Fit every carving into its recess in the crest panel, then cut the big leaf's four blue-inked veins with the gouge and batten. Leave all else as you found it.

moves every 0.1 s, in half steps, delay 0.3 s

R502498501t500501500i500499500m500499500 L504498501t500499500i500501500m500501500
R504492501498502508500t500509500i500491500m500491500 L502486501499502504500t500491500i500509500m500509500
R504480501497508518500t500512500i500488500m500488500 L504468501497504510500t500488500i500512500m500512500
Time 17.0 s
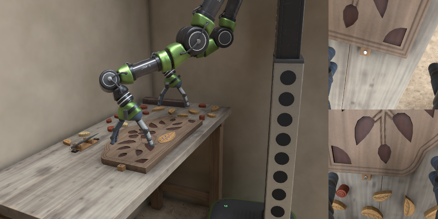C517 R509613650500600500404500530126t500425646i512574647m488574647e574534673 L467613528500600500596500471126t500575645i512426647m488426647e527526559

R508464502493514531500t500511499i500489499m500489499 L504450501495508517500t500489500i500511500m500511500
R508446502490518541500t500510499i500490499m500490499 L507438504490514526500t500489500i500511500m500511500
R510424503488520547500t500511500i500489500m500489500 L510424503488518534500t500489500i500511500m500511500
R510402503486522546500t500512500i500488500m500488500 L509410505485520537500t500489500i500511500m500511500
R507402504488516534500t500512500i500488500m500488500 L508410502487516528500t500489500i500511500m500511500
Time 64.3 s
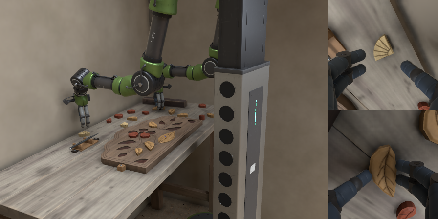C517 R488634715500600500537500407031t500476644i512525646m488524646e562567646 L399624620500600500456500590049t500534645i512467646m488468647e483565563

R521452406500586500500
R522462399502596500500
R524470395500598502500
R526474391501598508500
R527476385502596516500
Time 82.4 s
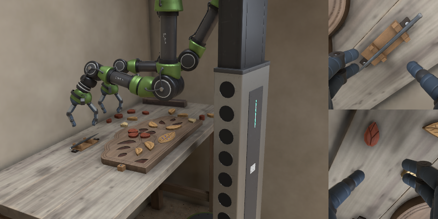C517 R425622661500600500599500516053t500464646i512534646m488535647e525554648 L409614587500600500403500477067t500543645i512458647m488458647e503568552

hold
hold
hold
R502540502t500509500i500492501m500491500
R502576502500498500500t500512500i500489501m500488500
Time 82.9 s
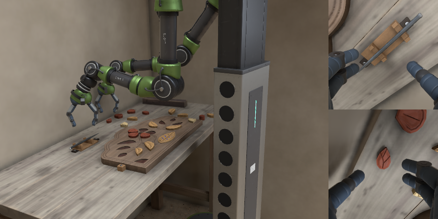C517 R421623667500600500599500512053t500464646i512534646m488535647e522552650 L409614587500600500403500477067t500543645i512458647m488458647e503568552

R504584502t500512500i500488500m500488500
R504566502500498500500t500502500i500499500m500498500
R504536502t500505499i500496499m500496499
Rt500504500i500496500m500496500
Rt500505500i500495500m500495500
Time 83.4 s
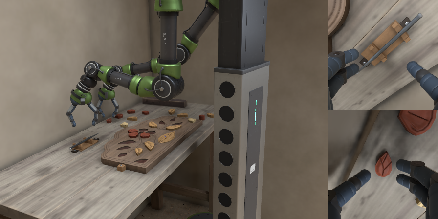C517 R421634668500600500599500513030t500476646i512524647m488523647e517548651 L409614587500600500403500477067t500543645i512458647m488458647e503568552

Rt500501500i500499500m500499500
Rt500503499i500498499m500498499
Rt500506497i500496498m500496498
Rt500508497i500494498m500494498
R502496500
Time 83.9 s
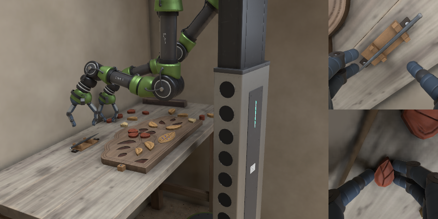C517 R421637668500600500599500513024t500479646i512521647m488521647e516548651 L409614587500600500403500477067t500543645i512458647m488458647e503568552

R502488500m500494498
R502476500
R502458500
R506442497
R524438496
